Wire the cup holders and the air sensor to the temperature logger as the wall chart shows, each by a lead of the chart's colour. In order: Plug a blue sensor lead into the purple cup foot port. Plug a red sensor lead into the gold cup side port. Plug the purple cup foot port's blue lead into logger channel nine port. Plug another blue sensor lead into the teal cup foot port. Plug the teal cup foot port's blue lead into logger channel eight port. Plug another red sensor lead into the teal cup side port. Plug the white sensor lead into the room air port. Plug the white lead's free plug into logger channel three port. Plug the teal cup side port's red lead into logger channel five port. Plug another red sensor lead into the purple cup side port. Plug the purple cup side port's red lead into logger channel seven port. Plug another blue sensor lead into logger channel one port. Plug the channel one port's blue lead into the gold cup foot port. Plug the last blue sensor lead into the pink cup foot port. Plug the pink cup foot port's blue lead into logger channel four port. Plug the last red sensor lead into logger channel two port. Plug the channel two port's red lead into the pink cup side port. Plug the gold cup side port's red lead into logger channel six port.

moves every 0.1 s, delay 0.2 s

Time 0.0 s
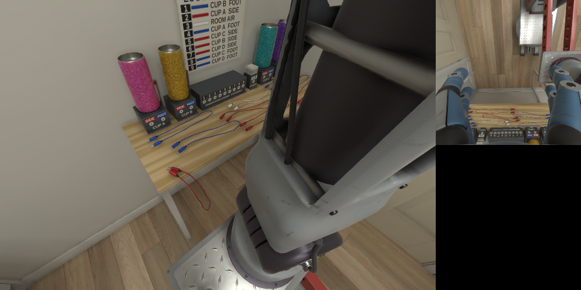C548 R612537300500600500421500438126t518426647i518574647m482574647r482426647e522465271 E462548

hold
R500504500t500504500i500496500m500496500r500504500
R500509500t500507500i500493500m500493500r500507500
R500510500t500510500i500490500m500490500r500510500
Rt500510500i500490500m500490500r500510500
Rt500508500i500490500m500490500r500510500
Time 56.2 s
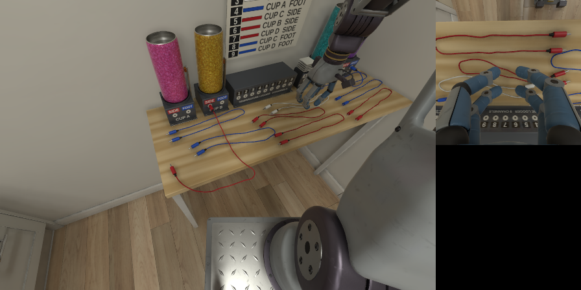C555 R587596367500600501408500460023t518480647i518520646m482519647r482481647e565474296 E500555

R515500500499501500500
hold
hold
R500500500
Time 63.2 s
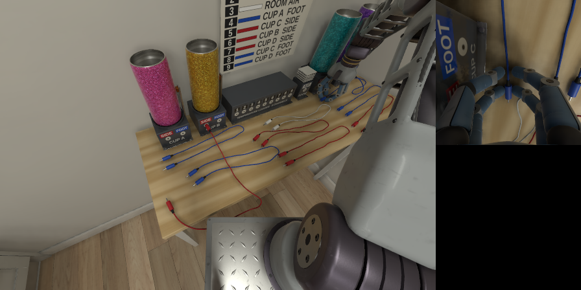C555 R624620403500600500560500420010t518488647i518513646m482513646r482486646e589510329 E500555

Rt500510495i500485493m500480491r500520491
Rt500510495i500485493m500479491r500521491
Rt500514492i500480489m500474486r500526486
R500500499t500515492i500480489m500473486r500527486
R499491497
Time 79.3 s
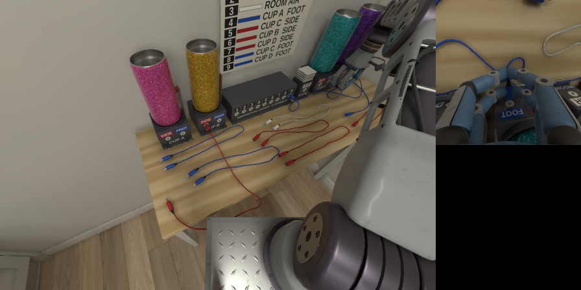C555 R635611411484598492412483457000t519493644i518503643m482511645r482490646e599530335 E500555

R498500503
hold
hold
Rt500517491i500476485m500469483r500531482
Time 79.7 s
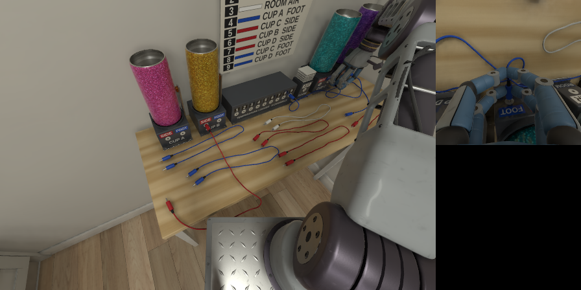C555 R635611412485598492412483457000t519493644i518503643m482511646r482490646e599531336 E500555

Rt500519489i500474482m500467480r500533479
R498501503i500473482m500466480r500534479
R497501506t500520489
R496500508
R496500509
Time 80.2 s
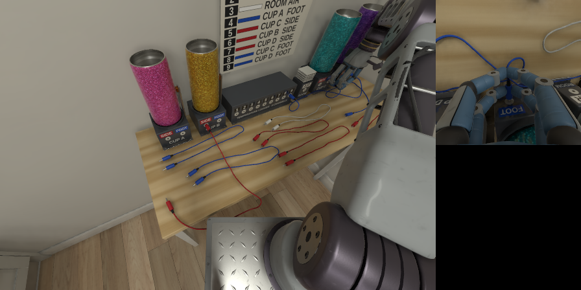C555 R635611412485598492412483457000t519493644i518503643m482511646r482490646e599532336 E500555

R495500510m500466479
R494500510
hold
hold
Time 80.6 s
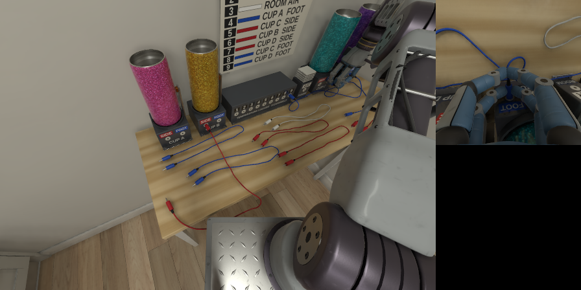C555 R634611414485598492412482457000t519493644i518503643m482511646r482490645e599535338 E500555

R499501502
R501501497t500518490i500475484m500468482r500531482
Rt500514493i500480489m500476487r500524487
Rt500510495i500486492m500482491r500518491
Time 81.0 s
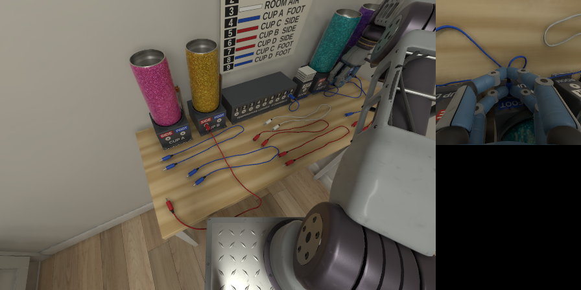C555 R634611414485599493412483456000t519493644i518503643m482509645r482492645e599534337 E500555

R500503498t500506498i500492496m500488495r500512495
Rt500501500i500498500m500495499r500506498
Rm500495498
hold
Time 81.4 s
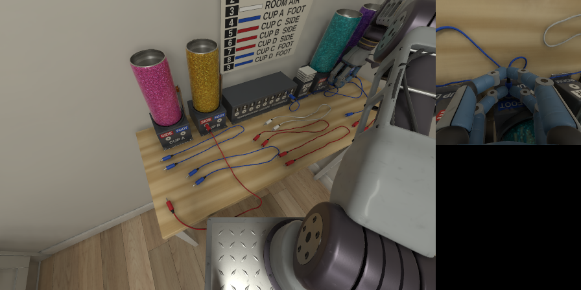C555 R634611414484599493412483456000t519492645i518504645m482509645r482491646e599533337 E500555

Rt500502499i500498499m500495498r500505498
Rt500498500i500504500m500500499r500500499
Rt500493501i500510502m500505501r500494501
Rt500492501i500512502m500507501r500492501
Rm500507502r500492502
Rm500505501
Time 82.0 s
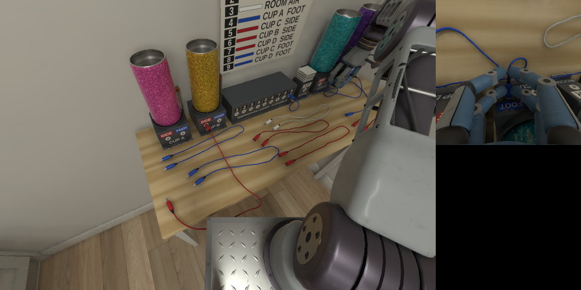C555 R634611414484598493412483456011t519485646i518512646m482514646r482487646e599533337 E500555

Rm500502501r500499500
hold
Rm500499500
R500501500
hold
R499502499
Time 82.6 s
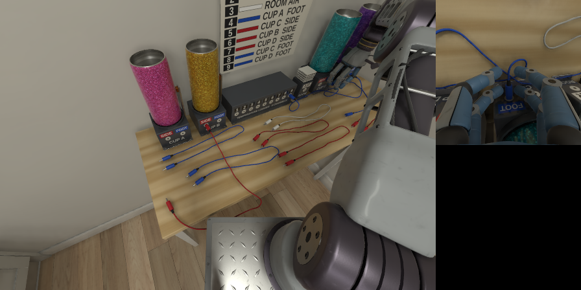C555 R634611414484598493412483456018t519483647i518517647m482517647r482483647e599533337 E500555

Rt500502500i500498500m500498500r500502500
Rt500505500i500494500m500494500r500505500
hold
Rt500505500i500494500m500494500r500505500
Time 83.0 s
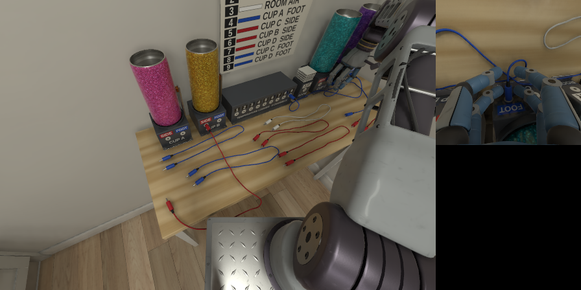C555 R634612413484598492412483456014t519485647i518515647m482515647r482485647e599533336 E500555

Rt500505500i500494500m500499500r500501500
Rt500505500i500494499m500499499r500500499
Rt500505500i500494499r500500499
Rt500505500i500494499
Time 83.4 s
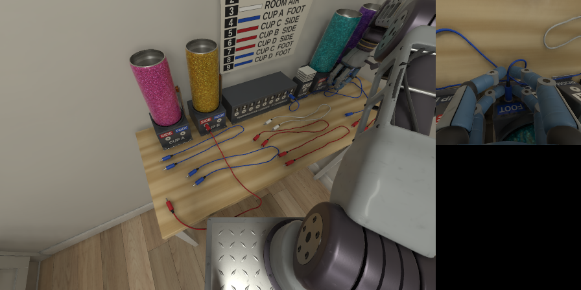C555 R634612413484598493412483456001t519491647i518508647m482513647r482486647e599533336 E500555

Rt500506500
Rt500505499i500492499
Rt500507496i500489495m500492497r500507497
Rt500517491i500475487m500478490r500521491
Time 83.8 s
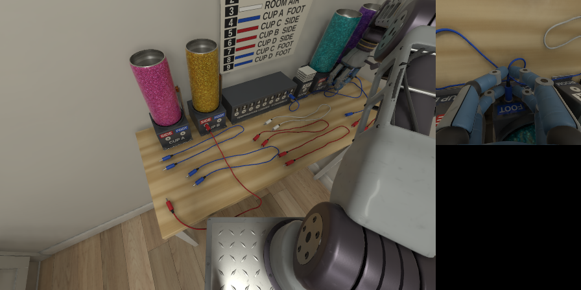C555 R634612413484598492412483456000t519493648i518508649m482513647r482486646e599533336 E500555

Rt500526485i500465477m500467482r500532483
Rt500528483i500463474m500465479r500534480
hold
Rt500524485i500466476
hold
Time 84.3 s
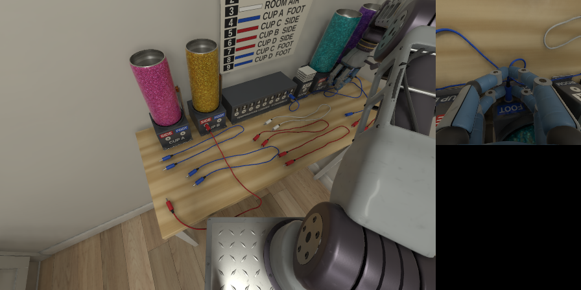C555 R634612413484598492412483456000t518496646i518504646m482511646r482488646e599533337 E500555

hold
R498499505t500525484i500465475m500465478r500534480
R496499509
Ri500464475
hold
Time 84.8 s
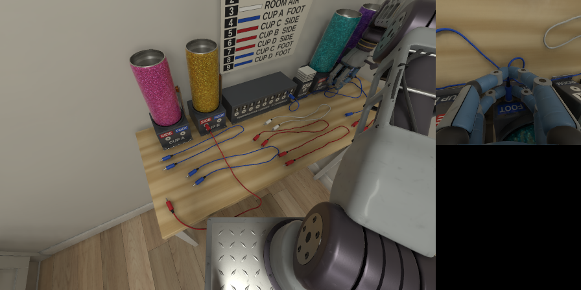C555 R634612414484598492412482457000t518496647i518505647m482511646r482489645e599534337 E500555

R499499502
R501500497
R501500497
R501500498500501500500
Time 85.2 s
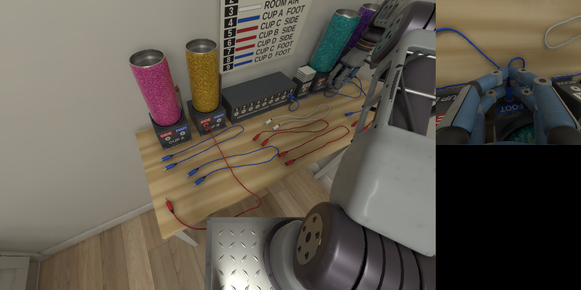C555 R634612414485598492412483456000t518496647i518505647m482511646r482489646e599533337 E500555

Rr500534479
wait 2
R500500500t500523486i500468478m500468481r500531482
R500499501t500509493i500484489m500481490r500518491
Rt500494499i500504498m500499498r500501499
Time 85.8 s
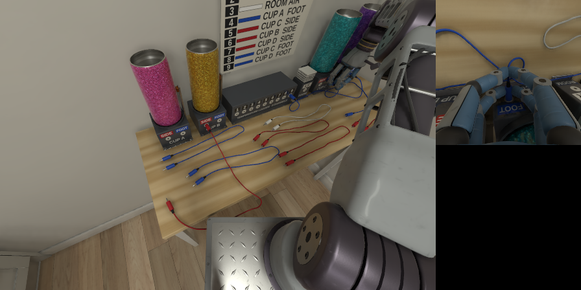C555 R634612413484598492411483457000t518496647i518505647m482511646r482489646e599533337 E500555

R500498500t500488500i500512500m500505500r500494501
R501493497500503500500t500488501i500514501m500506500r500494501
R503486494499509499500t500495501i500508502m500501501r500498501
R502484491497520498500t500498500i500504500m500502500r500498500
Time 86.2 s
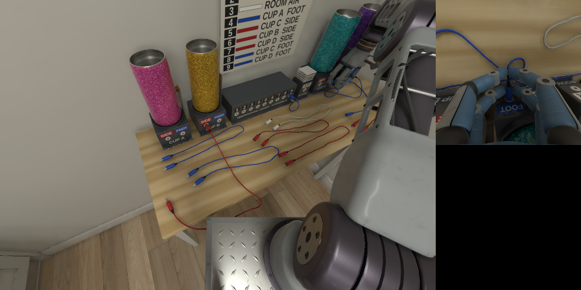C555 R634611413485598492411483457008t518487646i518511645m482514646r482486646e599532336 E500555

R499488490495532497500t500497500i500503500m500503500r500497500
R497489488494543496500t500497500
R496490487494551495500
R495491486494555495500
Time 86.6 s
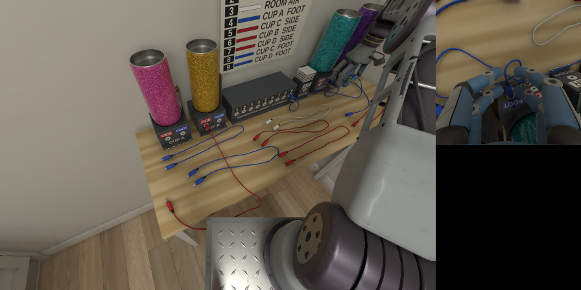C555 R634606410485599493402485490020t518482646i518518646m482518646r482482647e598524333 E500555

R495494487494555495500
R496496488494555495500
R497496489494556495500
R498497490495556496500
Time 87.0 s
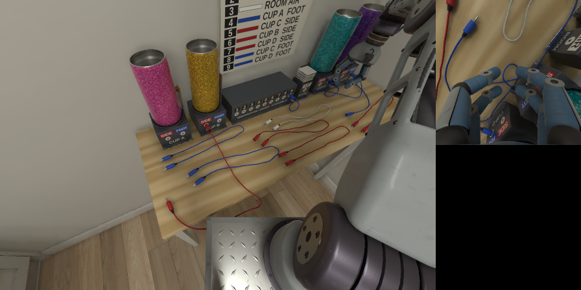C555 R633603405488599494416492553023t518481647i518519646m482519647r482481647e596516329 E500555

R499498490495556496500
R501499489496556496500
R502500490496556496500
R504500490497555496500
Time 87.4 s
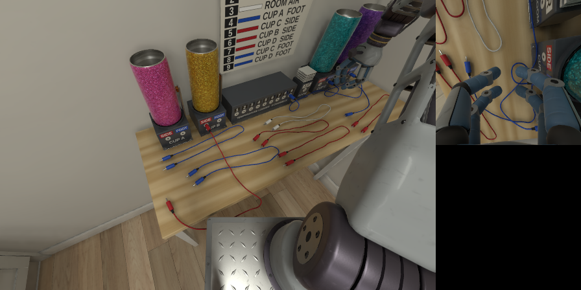C555 R632602400491599495487503599023t518481647i518519646m482519647r482481647e593508325 E500555

R505501490497555496500
R507500488497556497500
R508502487497556497500
R510502487498556497500
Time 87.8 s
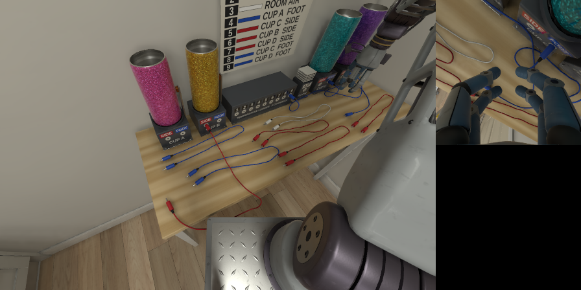C555 R634602396494600497560506580023t518481647i518519646m482519647r482481647e593504322 E500555

R510502486499556497500
R510503485499556497500
R509503484499556497500
R510504484499556498500
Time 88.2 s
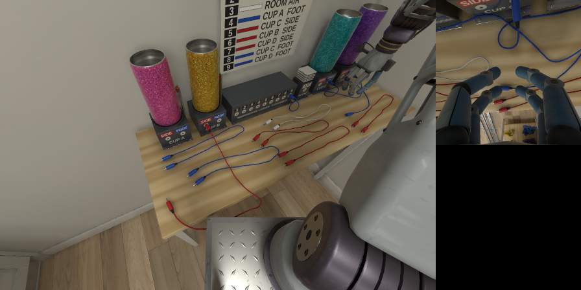C555 R638603391496600499599504514023t518481647i518519646m482519647r482481647e594501318 E500555

R509505483500554498500
R507506486500548498500
R505506488500540498500
R504508492500527499500
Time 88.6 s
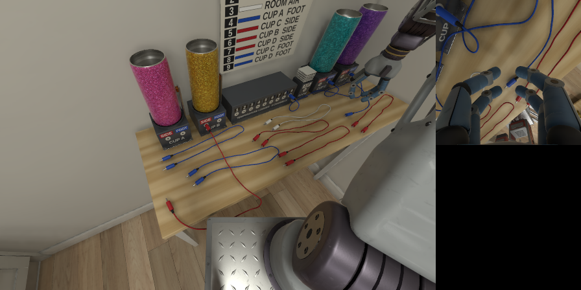C555 R642605384499600500581501442023t518481647i518519646m482519647r482481647e595498314 E500555

R502509495500515499500
R501507498500506500500
R500503499
hold
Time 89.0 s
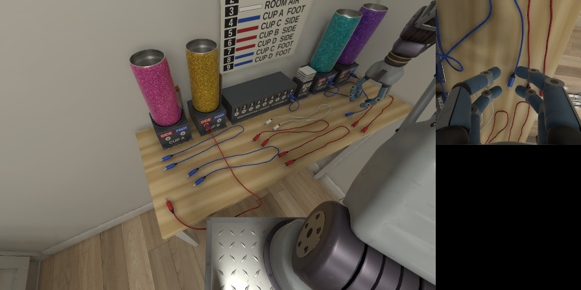C555 R643607381500600500558500419023t518481647i518519646m482519647r482481647e596498314 E500555

hold
hold
R501508496500509500500r500501500
R501517492500518500500t500505499i500493498m500493498r500508498
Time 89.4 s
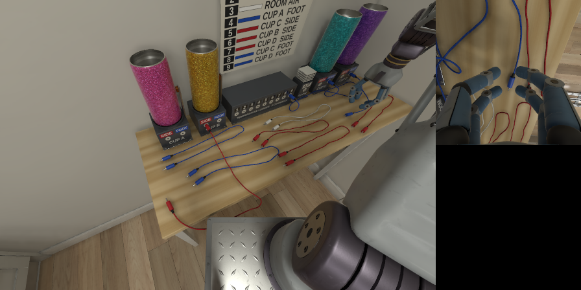C555 R643608381500600500557500418023t518481647i518519646m482519647r482481647e596498314 E500555

R501523491500521500500t500501500i500499500m500499500r500502500
R501523493501517499500t500502499i500498499m500497499r500503499
R501521495500510500500t500508497i500490497m500489496r500511496
R500518498500504500500t500502501i500499501m500498501r500502501
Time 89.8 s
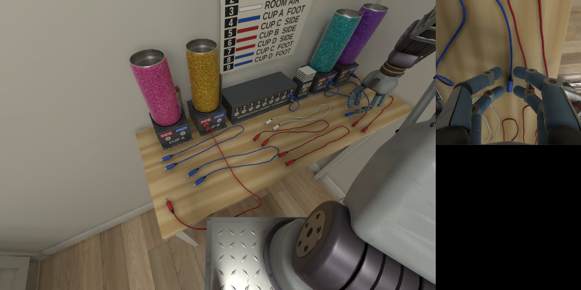C555 R643616378500600500535500406018t518483646i518517646m482516646r482485646e597500314 E500555

R500511500t500502502i500499502m500499502r500501502
Rt500499502i500502502m500504502r500496502
Rt500504498i500493497m500493497r500507497
Rt500504497i500491496m500491496r500508496
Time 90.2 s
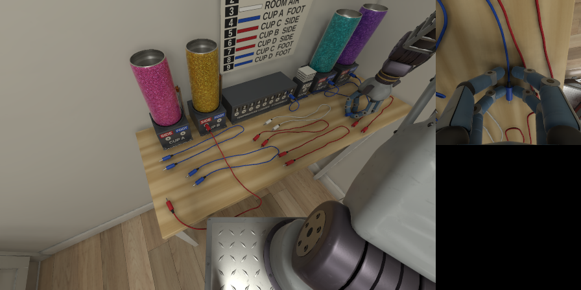C555 R644620378500600500531500405010t518487646i518513646m482514646r482488646e598501315 E500555

Rt500507497i500489496m500488496r500512496
Rt500506498i500492497m500487496r500513496
Ri500493497m500486495r500514495
R499499500t500506498i500492496m500485494r500515494
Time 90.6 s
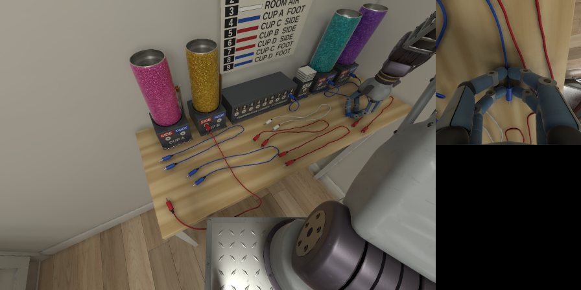C555 R644620378500600500531500405000t518492644i518506643m482513645r482489645e598501315 E500555

R497490500500498500500i500490496m500483494r500516494
R495483501500491500500t500507497i500489495m500482493r500518492
R492480503500480499500t500508496i500487494m500481492r500519491
R488482505500467499500t500510495i500486493m500479490r500521490
R481480505500455500500t500511495i500485493m500478490r500522489
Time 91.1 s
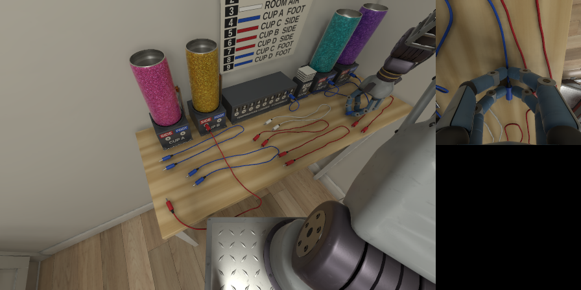C555 R642615378500600500539500408000t518492644i518505644m482512646r482489646e596498314 E500555

R476481505499447500500i500484492m500477489r500524489
R472482505499444500500t500512494i500483491m500476488r500525488
R469486504500443500500t500513493i500481490m500474487r500526486
R467488501500443500500t500514493i500480489m500473486r500528485
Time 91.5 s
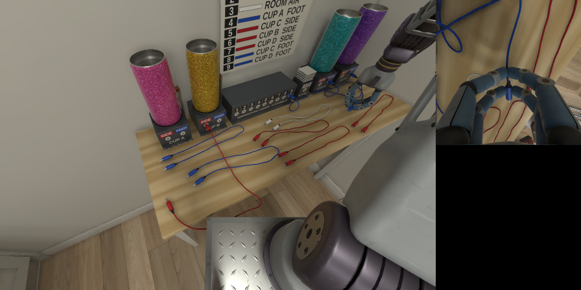C555 R634608380501600500586500449000t518493645i518505644m482511646r482489646e590493312 E500555

R465490500500443500500t500515492i500479488m500472485r500529484
R465491498499443500500t500516492
R465493497499443500500
R465495495499443501500
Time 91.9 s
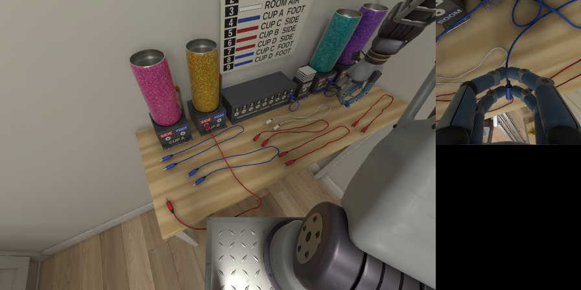C555 R621603380500600501596499526000t519493645i518504644m482511646r482490646e582487310 E500555

R466496494500443501500m500471484
R468498493500443500500i500478487
R468499493500443500500
R470501492499443500500
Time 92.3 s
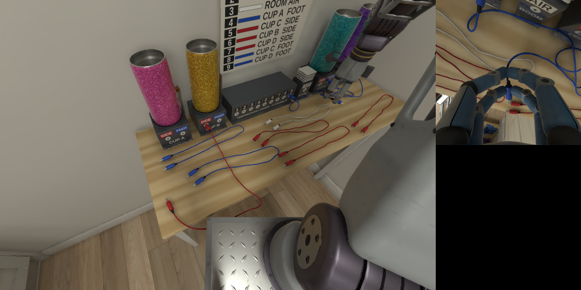C555 R607601378500600500549500587000t519493645i518504644m482511646r482490646e575483306 E500555

R472501492499443500500
R474503493500443500500
R476504494500444501500
R478506495499443501500
